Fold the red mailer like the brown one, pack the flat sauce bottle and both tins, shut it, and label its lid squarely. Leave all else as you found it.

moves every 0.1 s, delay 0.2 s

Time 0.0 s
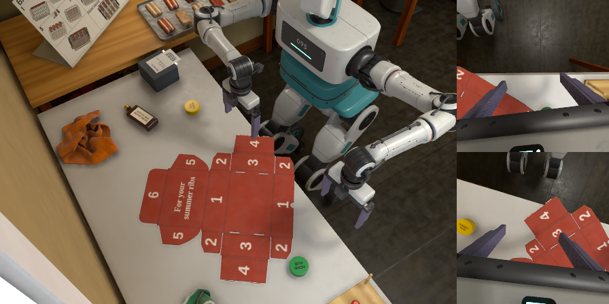C557 R502822487500600500563500422128e474770555 L576823406500600500563500422128e641755444

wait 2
L501500500
L504500500
L506499500
L508499501e505500503
L510500501501499499500e506499504
L512499501e508501504
L514500501e510503504
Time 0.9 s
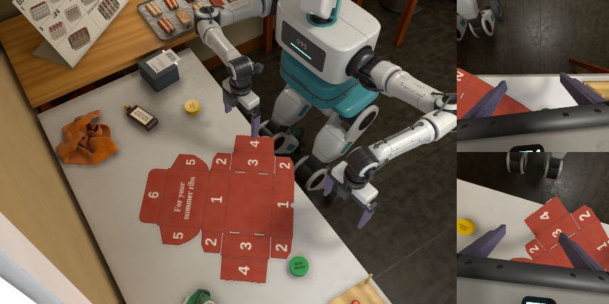C557 R502822487500600500563500422128e474770555 L580822406500600500563500423128e644755445

L515500503501500500500e512504505
L516501504502500500500e512505505
L517502504502500499500e511505505
L517503506502500499500e512507505
L516504507502501500500e512508505
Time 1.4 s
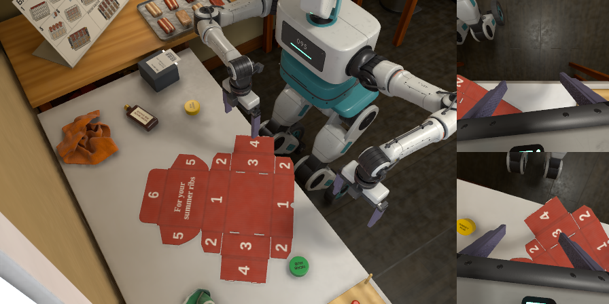C557 R502822487500600500563500422128e474770555 L589823408501600503564501423128e651758447

L515505508503501500500e512509505
L514506510504502500500
L512507511504503500500
L510509513504504500500e510514503
L508509514504504501500e509516502
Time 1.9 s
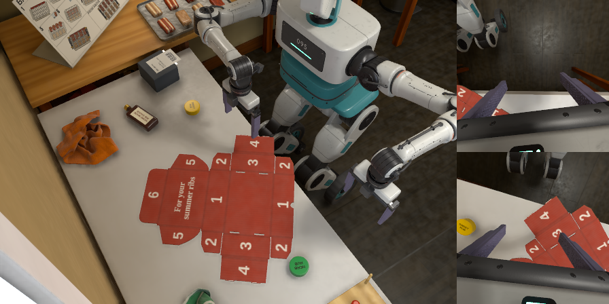C557 R502822487500600500563500422128e474770555 L596825412500600508562506422128e657764450

L506509514505505501500e508518501
L503510515505507501500e505519499
L500510516504508501500e504519499
L497508516504508501500e501519497
L496507515504509500500e498517495
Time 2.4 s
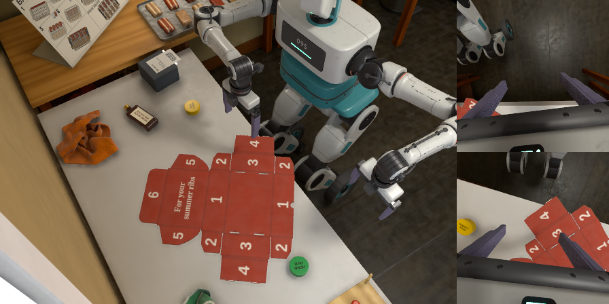C557 R502822487500600500563500422128e474770555 L599831420499599516552514416128e662773451

L494507515503511500500e497517494
L492506515503512500500e495516493
L491503514502512500500e492513491
L490502512502512500500e491511491
L487501511501513500500
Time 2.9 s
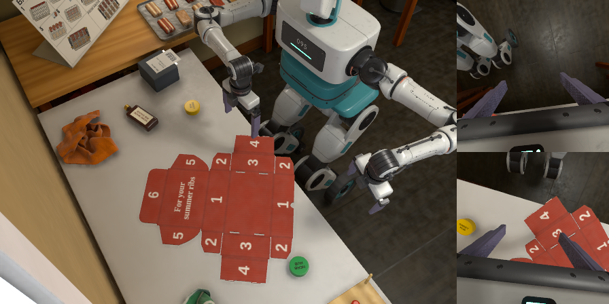C557 R502822487500600500563500422128e474770555 L596834429503598522534519408128e659782447

L480501509501512501500e483511487
Re501499500 L468500507502510503500e476508484
Re500501500 L456498505504509505500e468504480
Re500502500 L442494504504509507500e458499477
Re500501500 L439490503502508506500e454492478
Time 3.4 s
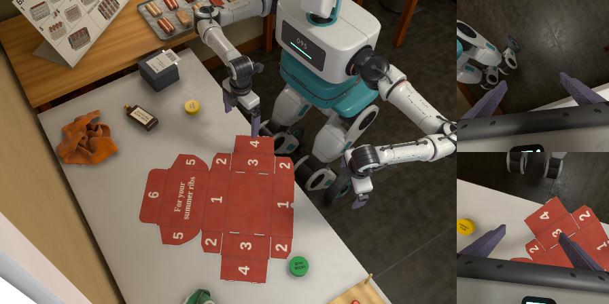C557 R502822487500600500563500422128e474770555 L585835433505597524516523404128e648787440

L445488503500507505500e456488484
L450486504499506504500e459484488
L454485503497505502500e462479492
L459483502496504501500e466475496
L464482501495503501500e469474499
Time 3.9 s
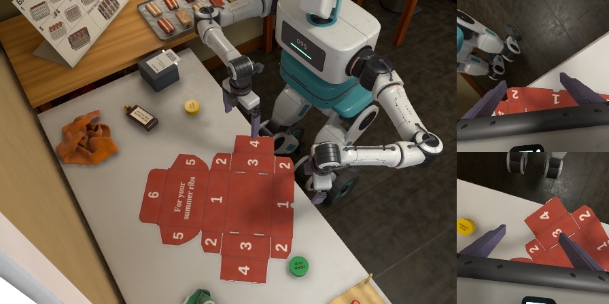C557 R502822487500600500563500422128e474770555 L555829435500597526499526403128e624779432

L468482499494502501500e472473502
L471482498493501501500e474474504
L476482498493501501500e478475506
L479482497493501500500e482475508
L483483496493500500500e484477508
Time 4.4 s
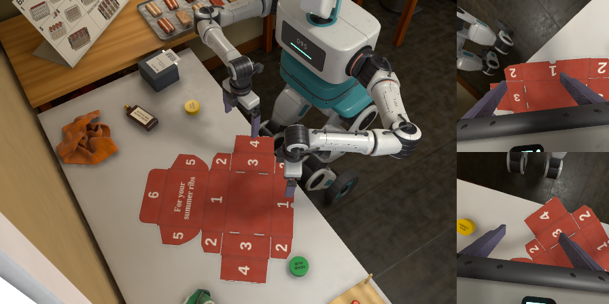C557 R502822487500600500563500422128e474770555 L535818435501599514494514401128e608765433

L485485497494499501500e488480508
L488487497494499501500e490483508
L491489497495500500500e492486507
L493491497496500500500e494489505
L495494498e496493504
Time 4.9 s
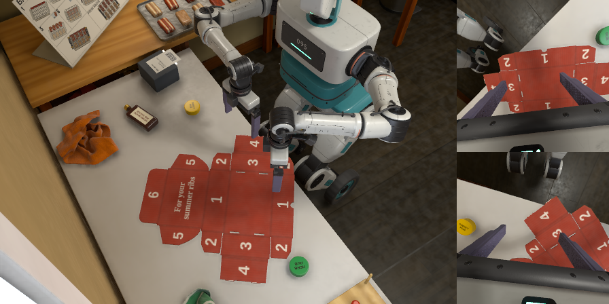C557 R502822487500600500563500422128e474770555 L527810434500600503495503400128e601754438

L497496499
L499498499499500500500
hold
hold
hold
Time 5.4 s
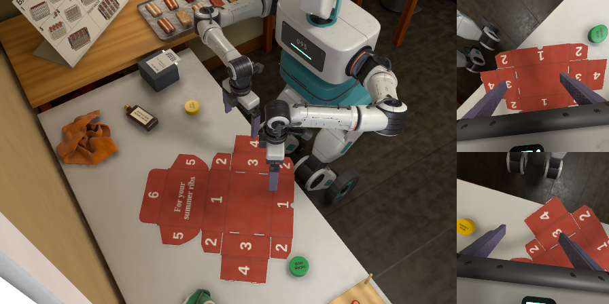C557 R502822487500600500563500422128e474770555 L526808433500600500495500400128e600752439

B500500502
B499500509
B498500518
B497500527
L501500500 B496500536
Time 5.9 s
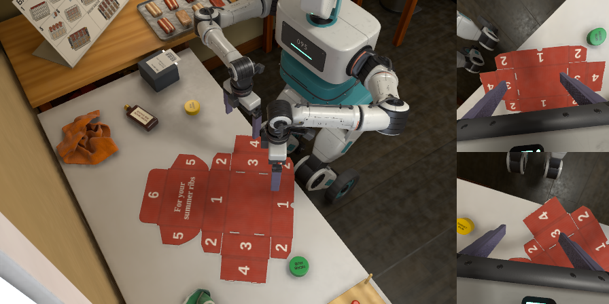C557 R504822485500600500565500424128e475770552 L530808432500600500498500400128e603752440

R501500499 B496500545
L502500500 B495500553
B494499560
L501500500500499500500 B493499565
B493500570
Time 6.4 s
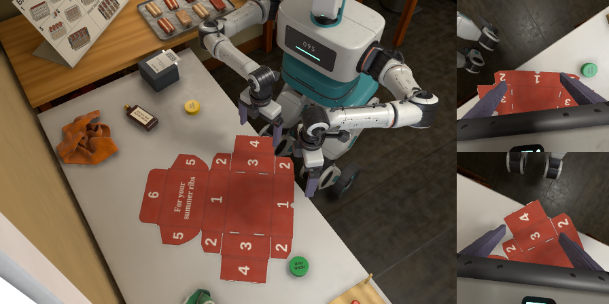C557 R522822474500600500578500437128e481770535 L557808426500600500516500401128e628752447

B493500574
B492499578
B492499579
B492499580
B492500579
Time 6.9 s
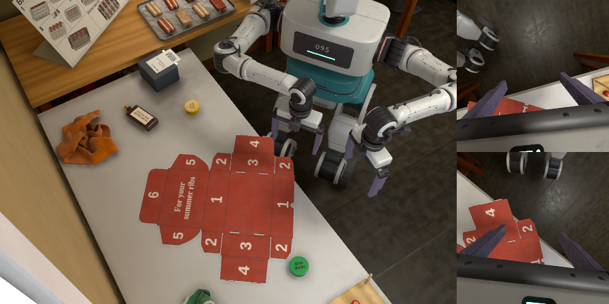C557 R556822463500600500594500465128e496770510 L604808429500600500547500412128e661752468

B492500578
B493499575
R500500500 B493499571
B494500566
B494500560
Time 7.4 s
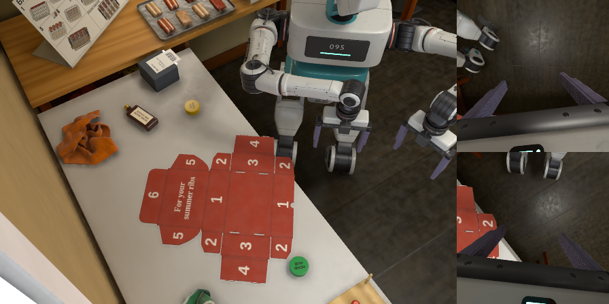C557 R585822462500600500600500491128e518770490 L641808442500600500568500427128e688752498

B495500553
B495500546
R499500500 B496500538
L500500499 B497500529
L499500499 B498500519
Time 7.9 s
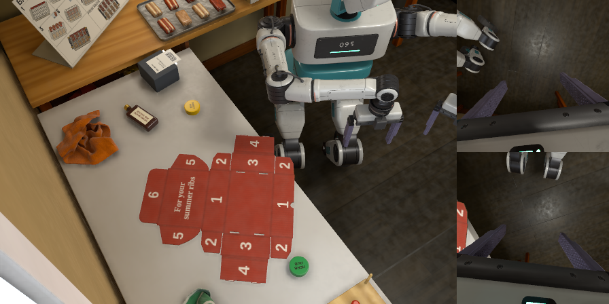C557 R607822467500600500599500510128e535770481 L665808457500600500581500442128e701752522

B499500510
R499500500 L499500500500501500500 B503500503
B513500500
B526500499
B539500500
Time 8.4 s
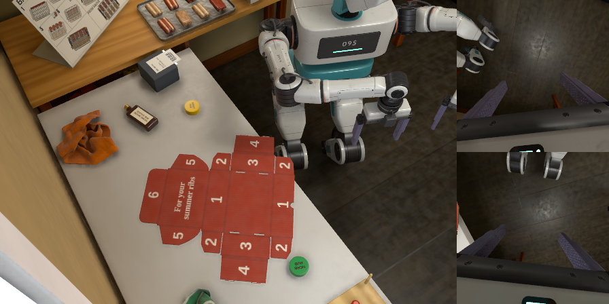C557 R611822465500600500599500514128e538770477 L670808457500600500583500444128e703752525

L500501498 B549500500
B556500500
B560500499
B561499499
B558500500
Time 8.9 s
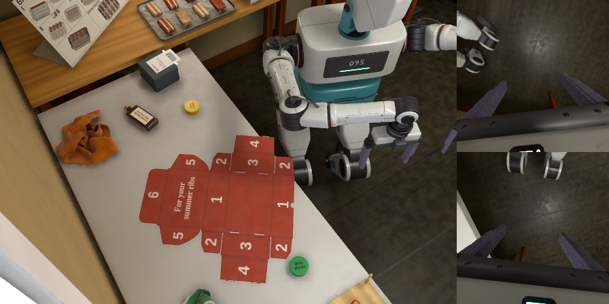C557 R614822439500600500599500514128e542770450 L673808431500600500583500444128e706752497

R500500500 B552500500
B543500500
B532500500
B520500500
B508500499
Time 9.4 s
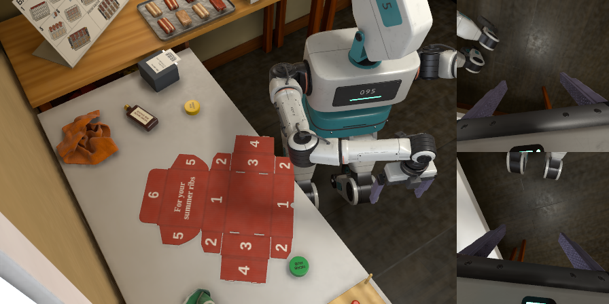C557 R618822412500600500599500514128e545771424 L676808405500600500583500444128e710752471

B500500494
B498500486
B499500476
R499500499 B501500467
L499500499 B501500458
